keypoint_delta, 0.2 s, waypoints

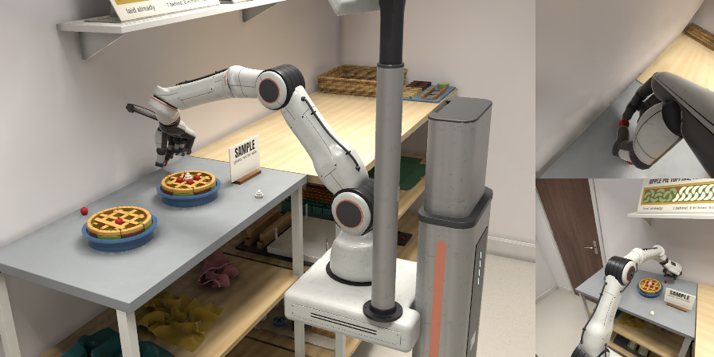R -360 668 1926, -24 97 6, 24 0 97, 5, tips 24 46 154, 26 82 156, 9 63 89, -14 60 80, -31 59 73. Base. Camera 1564, -1 35 94, 100 4 0

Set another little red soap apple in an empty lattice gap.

R492493450503500501498500491t500505498i500495498m500501499r500501500l501499501 B500500500
